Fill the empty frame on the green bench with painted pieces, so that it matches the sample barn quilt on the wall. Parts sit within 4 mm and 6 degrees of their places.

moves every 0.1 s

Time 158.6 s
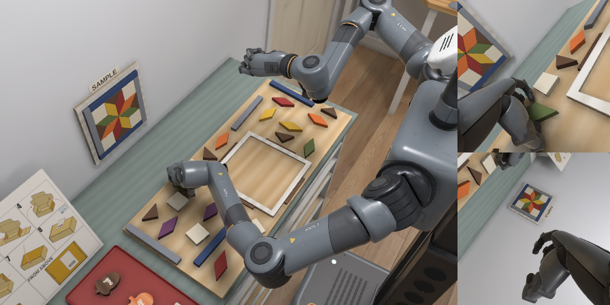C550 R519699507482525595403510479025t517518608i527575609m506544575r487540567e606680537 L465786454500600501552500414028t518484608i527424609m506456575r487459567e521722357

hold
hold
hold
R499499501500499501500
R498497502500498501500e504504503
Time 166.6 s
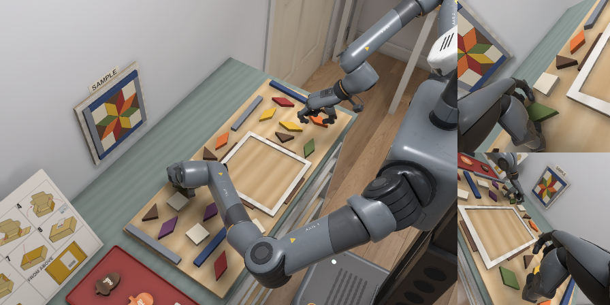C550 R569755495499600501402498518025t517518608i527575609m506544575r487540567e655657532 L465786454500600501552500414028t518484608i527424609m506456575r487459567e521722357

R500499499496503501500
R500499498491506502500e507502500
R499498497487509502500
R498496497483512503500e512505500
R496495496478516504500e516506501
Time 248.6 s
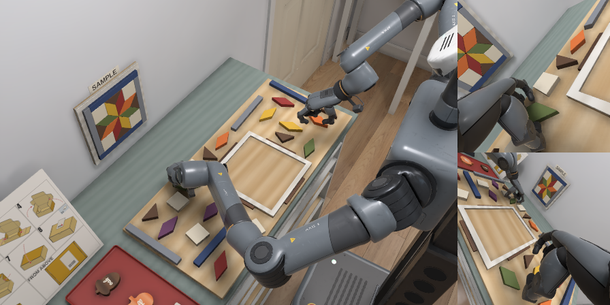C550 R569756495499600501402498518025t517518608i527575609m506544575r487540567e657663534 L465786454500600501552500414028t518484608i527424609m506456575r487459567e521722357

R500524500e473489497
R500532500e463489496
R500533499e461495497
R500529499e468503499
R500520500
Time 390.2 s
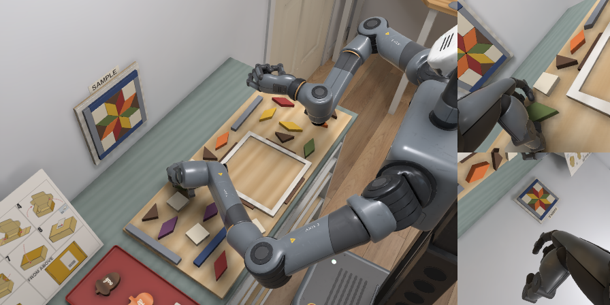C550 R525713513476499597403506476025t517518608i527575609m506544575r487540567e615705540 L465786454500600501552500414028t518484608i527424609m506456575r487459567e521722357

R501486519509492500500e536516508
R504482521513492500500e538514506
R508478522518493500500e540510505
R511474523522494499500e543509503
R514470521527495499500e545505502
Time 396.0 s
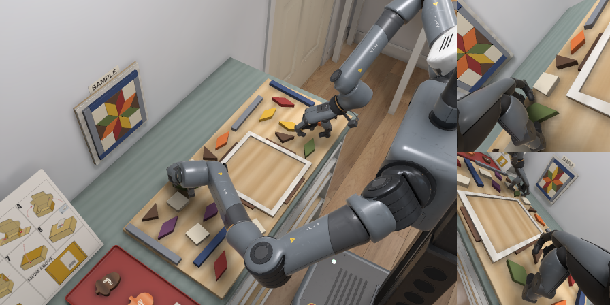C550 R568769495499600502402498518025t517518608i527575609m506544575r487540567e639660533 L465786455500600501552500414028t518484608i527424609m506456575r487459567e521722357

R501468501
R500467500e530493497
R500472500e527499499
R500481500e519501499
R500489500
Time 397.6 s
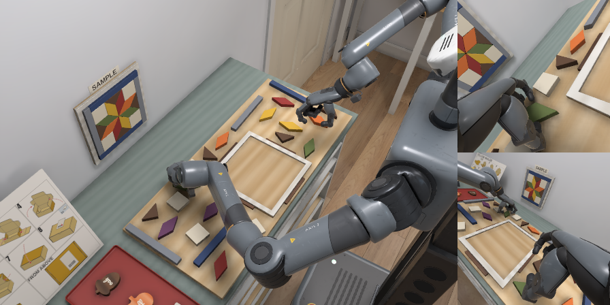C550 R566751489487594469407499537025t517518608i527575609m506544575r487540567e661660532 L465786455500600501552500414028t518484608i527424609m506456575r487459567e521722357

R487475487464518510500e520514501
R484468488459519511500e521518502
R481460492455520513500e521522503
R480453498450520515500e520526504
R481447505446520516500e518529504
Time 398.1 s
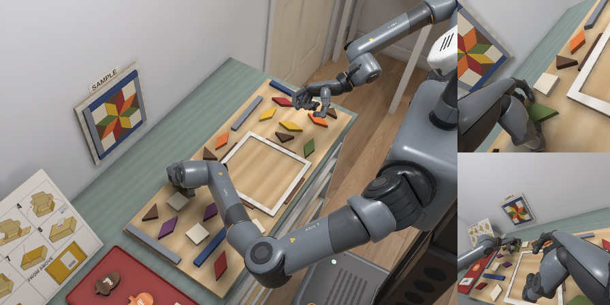C550 R555730483450541424423519561025t517518608i527575609m506544575r487540567e672669533 L465786455500600501552501414028t518484608i527424609m506456575r487459567e521722357

R483443513443519517500e515533504
R487443525440518519500e510537504
R492447534437516521500e507539506
R497456542437514521500e503542506
R502468548437513521500e496543505
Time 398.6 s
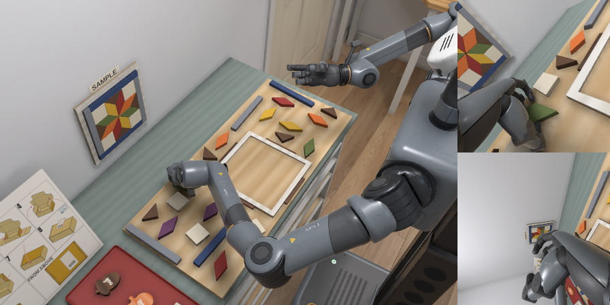C550 R549698498433441455426554540025t517518608i527575609m506544575r487540567e677688536 L465786455500600501552500414028t518484608i527424609m506456575r487459567e521722357

R506482549438512522500e491542506
R508498546439510522500e486542506
R508513540442509521500e480541505
R507525532446509519500e476536505
R506534523451508517500e472531503
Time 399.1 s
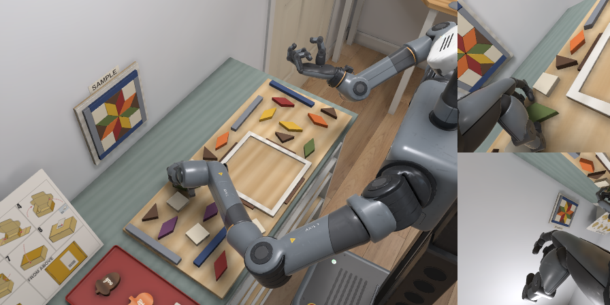C550 R554698524464421550409541499025t517518608i527575609m506544575r487540567e668708538 L465786455500600501552500414028t518484608i527424609m506456575r487459567e521722357

R506540513456508515500e471528502
R506542503460508513500e469525501
R505542496465508511500e468521500
R505539490471508509500e469516500
R506535487476508506500e470513499
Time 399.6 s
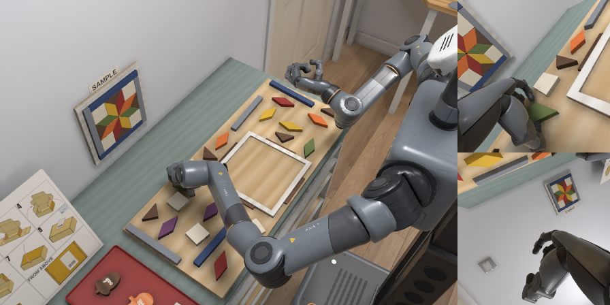C550 R558722527489467594401514493025t517518608i527575609m506544575r487540567e652720539 L465786455500600501552501414028t518484608i527424609m506456575r487459567e521722357

R507530486480507505500e473510499
R507525486484506504500e477507499
R506520487488505503500e480505498
R505515489491504502500e484504498
R505511492494503501500e488503498
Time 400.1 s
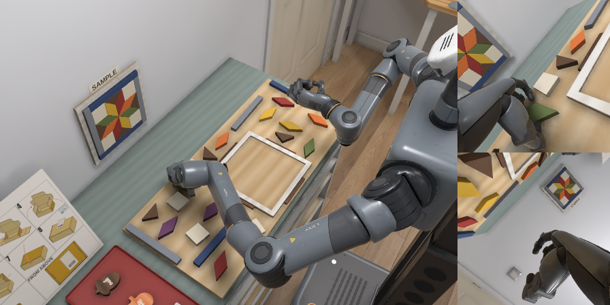C550 R562736520500493600400505501025t517518608i527575609m506544575r487540567e640723538 L465786455500600501552500414028t518484608i527424609m506456575r487459567e521722357

R503506495496502501500e492501499
R501502497e495500500
hold
hold
hold
R500500501
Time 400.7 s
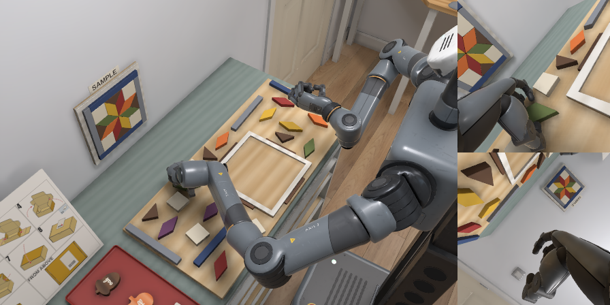C550 R562737518502496600400504502025t517518608i527575609m506544575r487540567e638724538 L465786455500600501552500414028t518484608i527424609m506456575r487459567e521722357

R500499502501500499500
R499496503502499499500e505501499
R497493505504498499500e510501500
R496490508505497499500e513500500
R495486511507497498500e516498501
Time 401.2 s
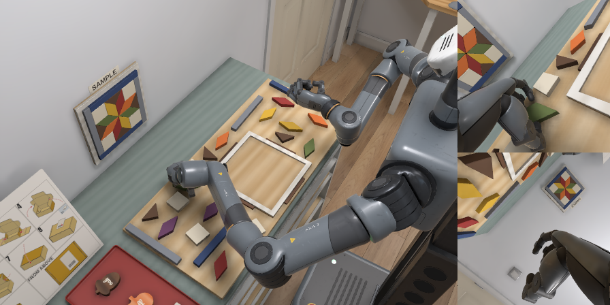C550 R561734521500491600400506500025t517518608i527575609m506544575r487540567e642724538 L465786455500600501552500414028t518484608i527424609m506456575r487459567e521722357

R495482512510496497500e520497501
R495478513514495496500e523496501
R496474514517494495500e526494500
R496470513521494494500e528491501
R496466511525493493500e530489499
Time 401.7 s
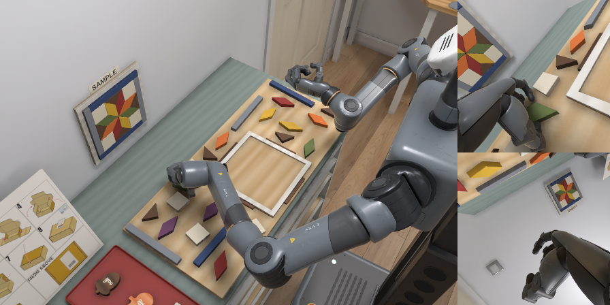C550 R558721528489466593401516494025t517518608i527575609m506544575r487540567e654721538 L465786455500600501552500414028t518484608i527424609m506456575r487459567e521722357

R497464508529493491500e531486498
R498462503533493488500e531482497
R497463496538494486500e531479498
R496465487542493485500e528475497
R495471479546493483500e526473496
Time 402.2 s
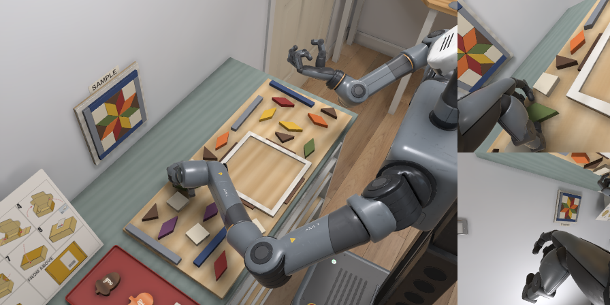C550 R555700526466423553409541501025t517518608i527575609m506544575r487540567e670711537 L465786455500600501552500414028t518484608i527424609m506456575r487459567e521722357

R494479471549493481500e524471495
R493490464552492480500e520468495
R493501458555491480500e515465496
R494514456556490479500e510464496 Le500500500
R496527457557489479500e506462497
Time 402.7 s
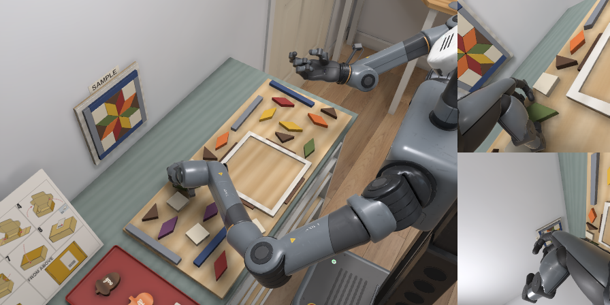C550 R551697504433433468426555539025t517518608i527575609m506544575r487540567e679694534 L465786455500600501552500414028t518484608i527424609m506456575r487459567e521722357

R500538460557487479500e500465496
R505545465557485480500e496466496
R509550472555484481500e492467498
R513551480554483482500e488469499
R516550487551481483500e485472499
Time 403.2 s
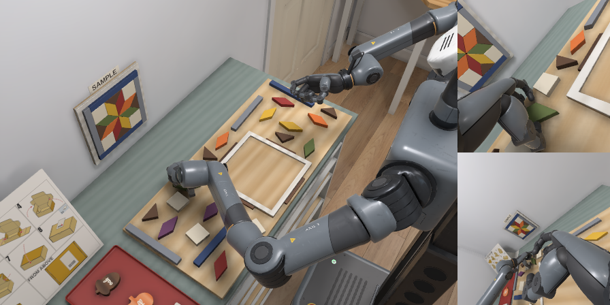C550 R554724486440523423428525564025t517518608i527575609m506544575r487540567e677677533 L465786455500600501552501414028t518484608i527424609m506456575r487459567e521722357

R518547494548480484500e482476500
R517540502545481486500e481479500
R516534506541481488500e480482500
R514528508537482489500e480485501
R512522509533484490500e481488502
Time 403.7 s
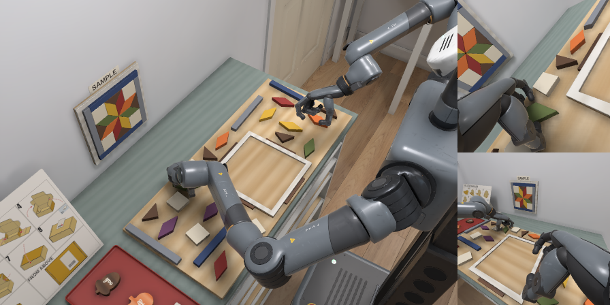C550 R564747488478586455411500545025t517518608i527575609m506544575r487540567e668667533 L465786455500600501552500414028t518484608i527424609m506456575r487459567e521722357

R510516510529485491500e482491501
R507511510524486493500e483494500
R504507509520488494500e486495501
R503504507517491496500e488497501
R502503505513493497500e491498501
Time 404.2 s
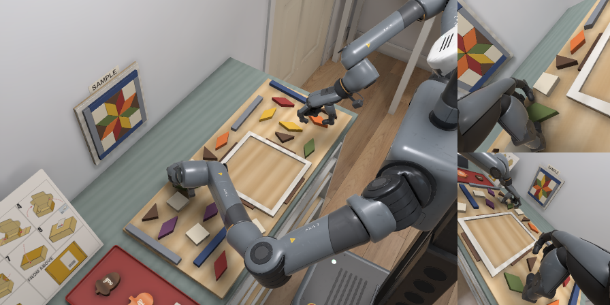C550 R568753494496600493403498522025t517518608i527575609m506544575r487540567e660664534 L465786455500600501552500414028t518484608i527424609m506456575r487459567e521722357

R502502503509495498500e494500501
R501500502505498499500
hold
hold
hold
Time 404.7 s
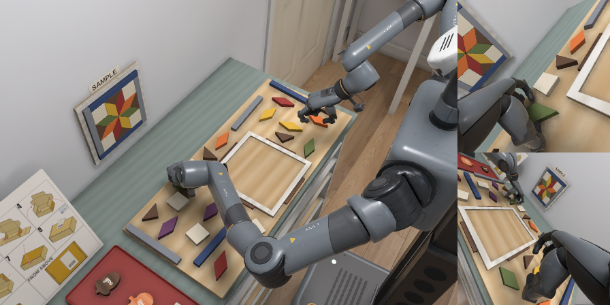C550 R569754495498600502402498518025t517518608i527575609m506544575r487540567e658664534 L465786455500600501552500414028t518484608i527424609m506456575r487459567e521722357

R500507500
R500516500e483492499
R500526500e470487497
R499532500e461489496
R499533500e461496497
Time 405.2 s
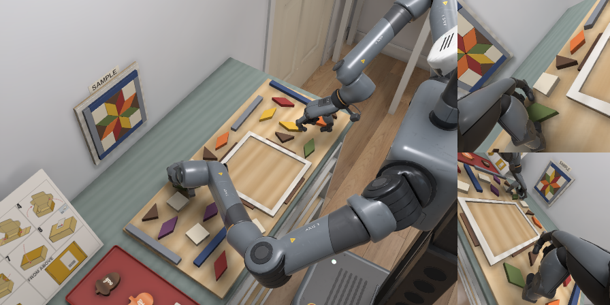C550 R569766495499600502402498518025t517518608i527575609m506544575r487540567e647660533 L465786455500600501552500414028t518484608i527424609m506456575r487459567e521722357

R500529500e469503499 L500500499
R500520499
R501511499
R501504500500500500500
hold
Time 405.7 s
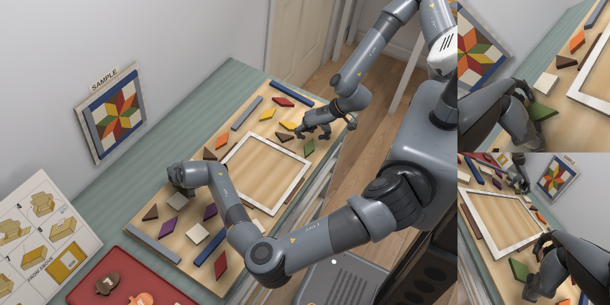C550 R569774495499600501402498518025t517518608i527575609m506544575r487540567e637662533 L465786454500600501552500414028t518484608i527424609m506456575r487459567e521722357

hold
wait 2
R500493500
R500485500
R500475500
R501468500
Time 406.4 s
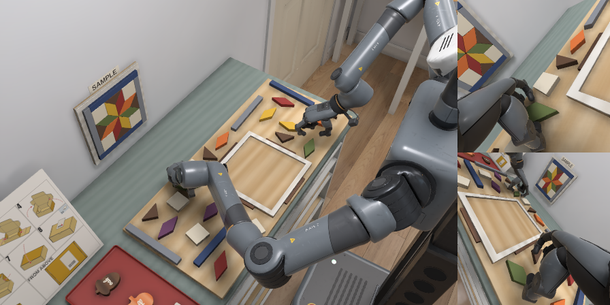C550 R568768495498600502402498518025t517518608i527575609m506544575r487540567e642658532 L465786454500600501552500414028t518484608i527424609m506456575r487459567e521722357

R500467500e531493498
R500472500e528499499
R500481501e519501499
R500489500e511501499
Re504501500
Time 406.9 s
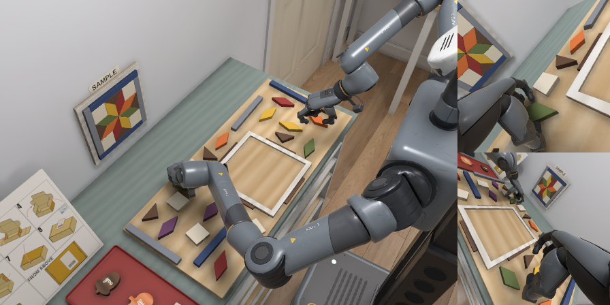C550 R569755495498600501402498518025t517518608i527575609m506544575r487540567e654657531 L465786454500600501552500414028t518484608i527424609m506456575r487459567e521722357

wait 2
R500500500
hold
R500499500499501500500
R499499499497502501500
R499498497493504502500e505501500
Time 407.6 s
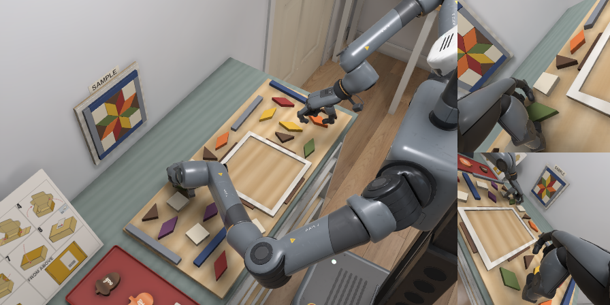C550 R568754495498600499402498519025t517518608i527575609m506544575r487540567e655657532 L465786454500600501552500414028t518484608i527424609m506456575r487459567e521722357

R498497495489506503500
R497495493485508504500e510503500
R496492492481511505500e513504500
R493488491477512506500e516507501
R490484489473514508500e517510501
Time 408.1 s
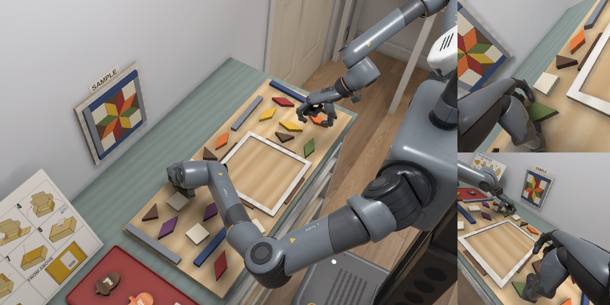C550 R566750490487595470407498536025t517518608i527575609m506544575r487540567e661659532 L465786454500600501552500414028t518484608i527424609m506456575r487459567e521722357

R488479489469516509500e518513501
R486473489464516511500e520516502
R483467491460517513500e519519503
R482460494457517514500e517522504
R482454499454517514500e516526504
